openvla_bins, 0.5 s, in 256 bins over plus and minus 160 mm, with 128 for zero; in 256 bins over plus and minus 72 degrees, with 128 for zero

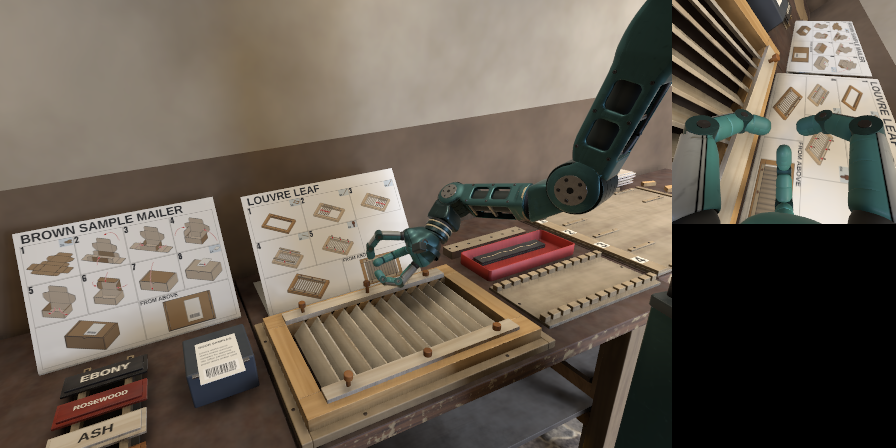R 82 95 936, -89 40 22, -22 -80 56, 33, tips 0 -25 137, 21 12 136, -21 12 136. Base. Camera 1369, -8 -92 -38

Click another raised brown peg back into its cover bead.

126 126 125 180 102 85 24 128 132 128 122 125 128 134 125 128 128 128 128
